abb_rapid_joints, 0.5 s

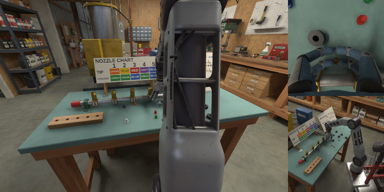R joints 49 20 105 -1 61 -102, 638 -375 4, -7 5 -100, 59 81 0, 4, tips 18 -13 129, 18 7 128, -18 15 130, -18 -15 130. Torso joints 225. Base. Head -47 27. Camera 312 123 366, 61 -65 -46, -73 -68 0
MoveAbsJ [49.0,19.5,104.6,-1.4,60.9,-102.5], vmax, fine, tool0;
g_MoveTo 4.1;
Set_thumb [18.1,-12.6,129.1];
Set_index [18.4,7.5,128.1];
Set_middle [-18.4,14.8,130.3];
Set_ring [-18.4,-14.5,130.5];
Set_torso [224.6];
Set_base [0.0,0.0,0.0];
Set_head [-46.8,27.5];

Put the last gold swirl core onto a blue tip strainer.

MoveAbsJ [49.0,19.2,103.9,-1.4,62.1,-102.5], vmax, fine, tool0;
g_MoveTo 0.0;
Set_thumb [18.1,-10.3,127.9];
Set_index [18.4,3.7,126.7];
Set_middle [-18.4,5.9,126.3];
Set_ring [-18.4,-6.0,127.0];
Set_base [-0.1,-0.1,0.0];
